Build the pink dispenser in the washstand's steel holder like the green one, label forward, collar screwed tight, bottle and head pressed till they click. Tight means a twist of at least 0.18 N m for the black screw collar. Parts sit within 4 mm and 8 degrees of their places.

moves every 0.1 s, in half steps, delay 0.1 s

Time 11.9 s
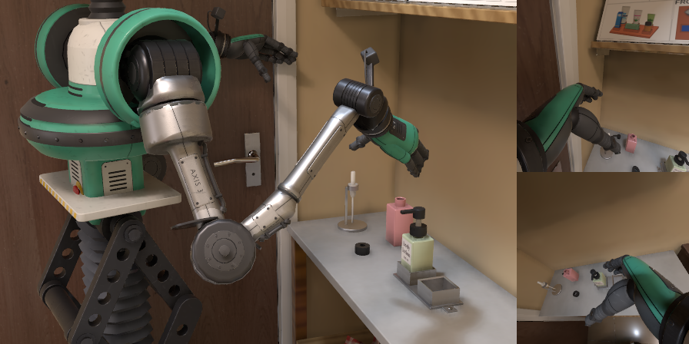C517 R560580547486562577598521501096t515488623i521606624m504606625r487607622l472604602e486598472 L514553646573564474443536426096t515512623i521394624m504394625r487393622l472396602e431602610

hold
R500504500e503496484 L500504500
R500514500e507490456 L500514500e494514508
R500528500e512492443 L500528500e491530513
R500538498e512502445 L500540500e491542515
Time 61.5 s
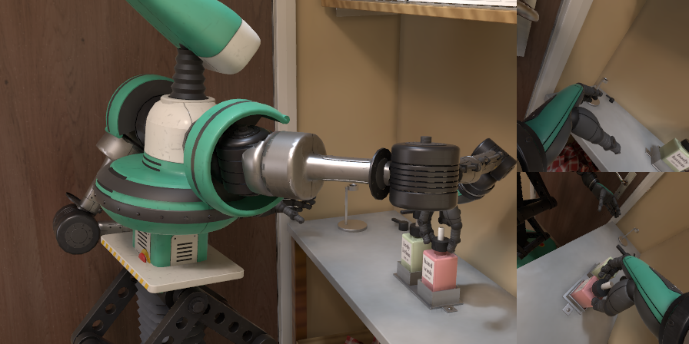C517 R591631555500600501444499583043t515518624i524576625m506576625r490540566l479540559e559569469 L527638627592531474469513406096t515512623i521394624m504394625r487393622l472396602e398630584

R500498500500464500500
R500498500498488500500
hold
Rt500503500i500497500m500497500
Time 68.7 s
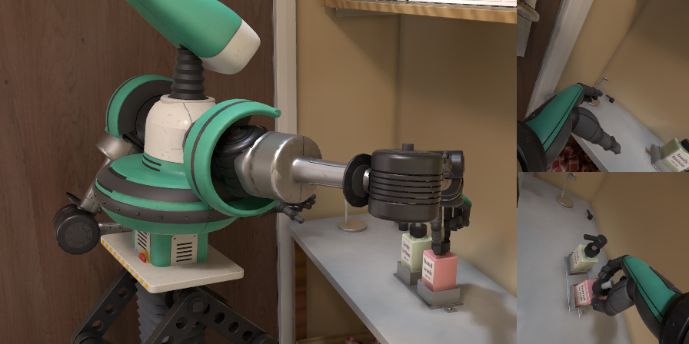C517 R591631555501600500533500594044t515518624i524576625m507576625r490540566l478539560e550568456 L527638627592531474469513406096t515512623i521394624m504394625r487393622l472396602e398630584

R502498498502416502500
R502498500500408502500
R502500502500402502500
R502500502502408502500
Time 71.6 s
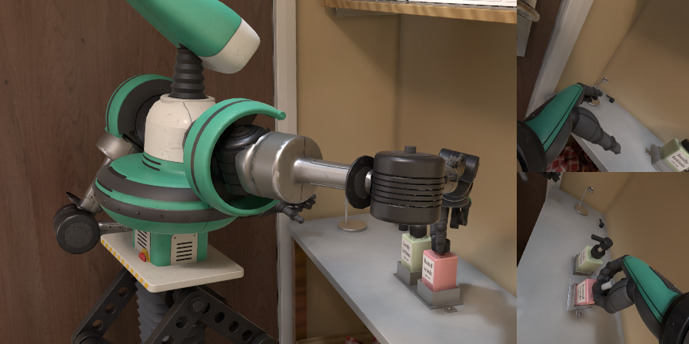C517 R591631555499600501529500596026t515526624i524566625m507569625r490541557l478541552e550569457 L527638627592531474469513406096t515512623i521394624m504394625r487393622l472396602e398630584

R500500498498584498500
R500500498498588500500
R502500500498594500500r499501499
R502500500498600500500e548482563
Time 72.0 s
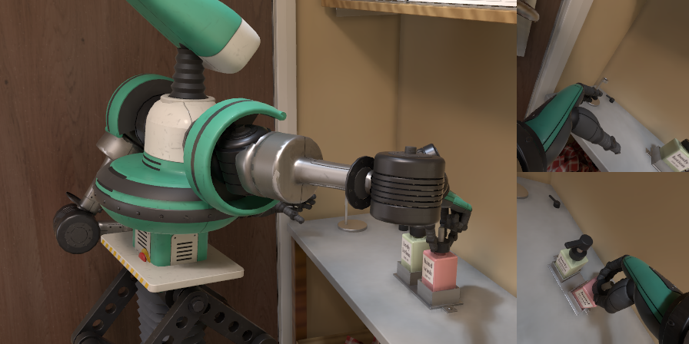C517 R591631556500600501579500561026t515526624i524566625m506569625r490542556l478541551e551569458 L527638627592531474469513406096t515512623i521394624m504394625r487393622l472396602e398630584

R500500498498604500500
R500500498498604500500e552482596
R500500498498602500500e546480601
R498500498496602500500
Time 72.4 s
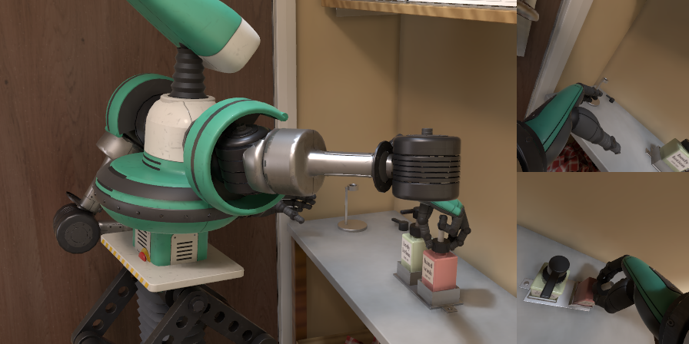C517 R592631556500600502600500490026t515526624i524566625m506569625r489543556l478542551e562566474 L527638627592531474469513406096t515512623i521394624m504394625r487393622l472396602e398630584

R498500498498604502500e528496592
R498500498498602502500e520496587
R496502498498602502500e511472579
R496500498498598502500e505468574
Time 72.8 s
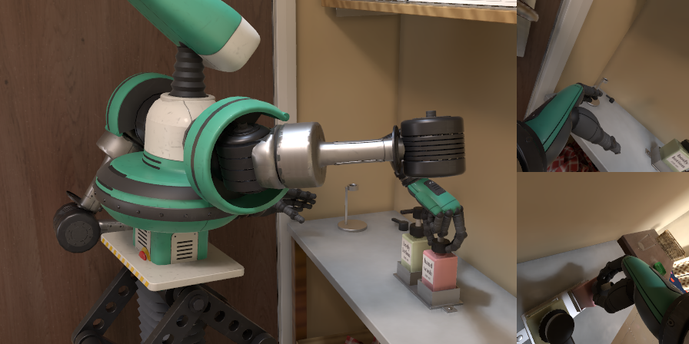C517 R592632556501600500565500424026t516526624i524566625m506569625r489543556l478542551e568564493 L527638627592531474469513406096t515512623i521394624m504394625r487393622l472396602e398630584

R496500498500584502500e500472556
R496500498500564500500e498480534
R496500500500534500500
R496500500
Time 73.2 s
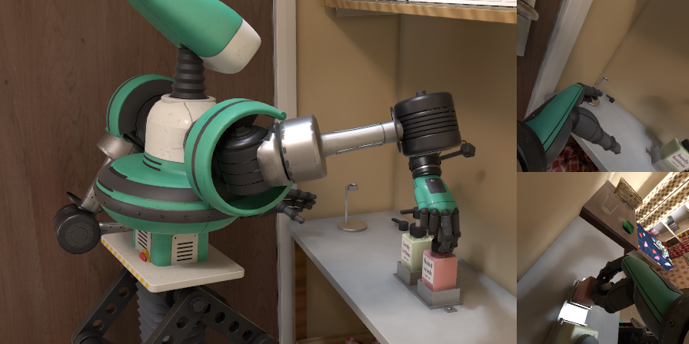C517 R592632555501600499509499400026t516526624i524566625m506568625r489543556l478542551e568558505 L527638627592531474469513406096t515512623i521394624m504394625r487393622l472396602e398630584

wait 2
Rt500519494i498490497m500490496
Rt500505499i500498499m500497499
Rt500499500i500501500m500501500
Rt500499500i500501500m500501500
Rt500499500i500502500m500502500
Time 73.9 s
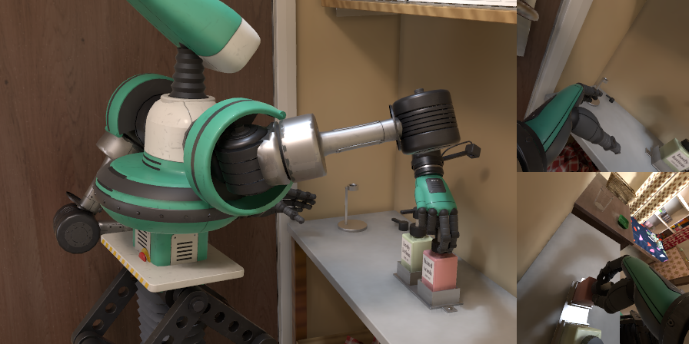C517 R592632555501600499504499400029t517524624i524568625m506569625r489543556l478542551e568558506 L527638627592531474469513406096t515512623i521394624m504394625r487393622l472396602e398630584

Rt499498500i500502500m500502500
Rt499493500i500507500m500506500r500499502l500499501
Rt498493500i499507500r501497503l500499503
Rt499496500i499504500m500503500r500498506
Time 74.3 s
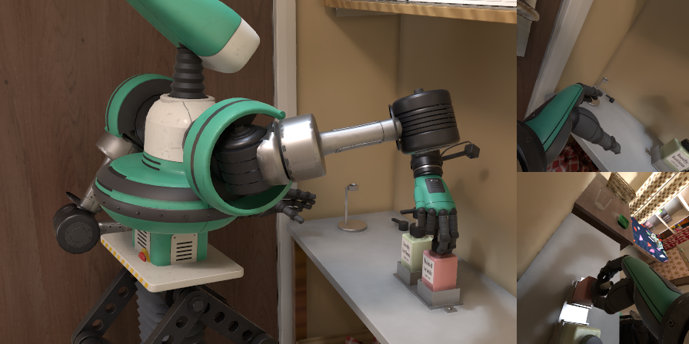C517 R592632555501600499504499400036t517521624i524571625m506573625r490542556l478541551e568558506 L527638627592531474469513406096t515512623i521394624m504394625r487393622l472396602e398630584

Rr500499504l501498506
R500500500500492500500r500500503l501500503
R500498500500468500500t499501500r500500502l500501503
R500498500500440500500r500500502l500500502
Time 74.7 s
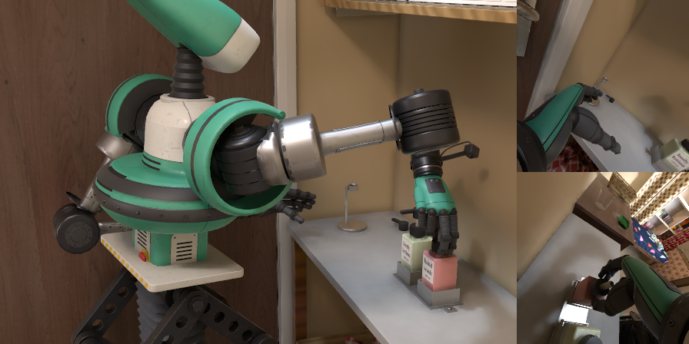C517 R592632555500600499507499400044t516517624i523576625m506576625r490540562l478539557e568558506 L527638627592531474469513406096t515512623i521394624m504394625r487393622l472396602e398630584

R500498500500418500500r500500502l501499503e492478461
R498498500500404500500r500500502l501499502
R498498502500400500500r500500502
R498500500500398500500e483492423
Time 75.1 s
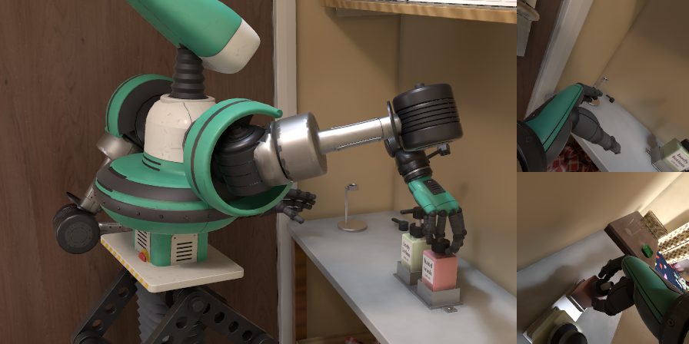C517 R592632555500600500559499420043t515518624i523576625m506576625r490540565l479539559e567554498 L527638627592531474469513406096t515512623i521394624m504394625r487393622l472396602e398630584

R498500500500398500500e480516407
R498500500502398500500e473544394
R498500498502400500500
R498502496502400500500
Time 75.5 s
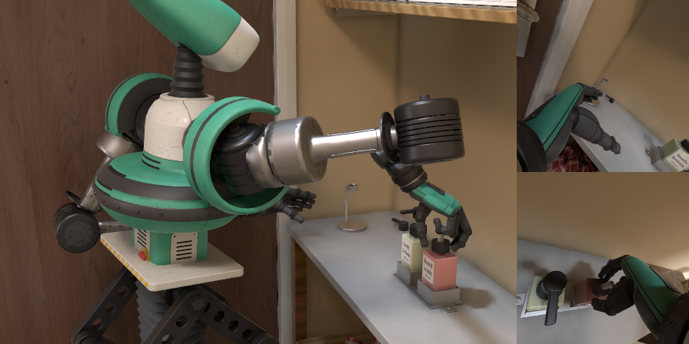C517 R591632556500600500599500483043t515518624i523576625m506576625r490540566l479539560e563558479 L527638627592530474469514406096t515512623i521394624m504394625r487393622l472396602e398630584

R500498498502398498500e448544406
R500498496502400498500
R500500496502410500500
R502498498502416502500
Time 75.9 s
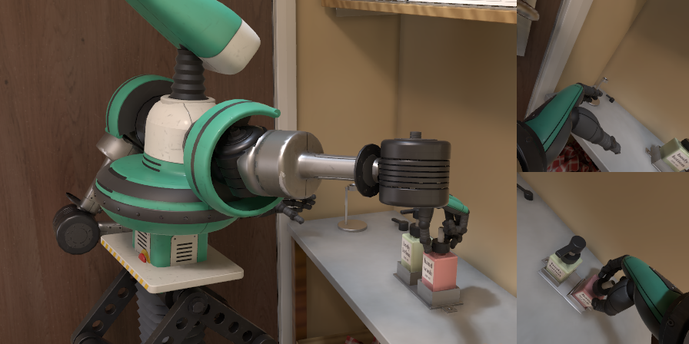C517 R590632555500600499583500556043t515518624i523575625m506576625r490540566l479539560e553566460 L527638627592531474469513406096t515512623i521394624m504394625r487393622l472396602e398630584

R504500498502420502500
R504498498502422500500
R504498498502422500500
R502500498502418502500
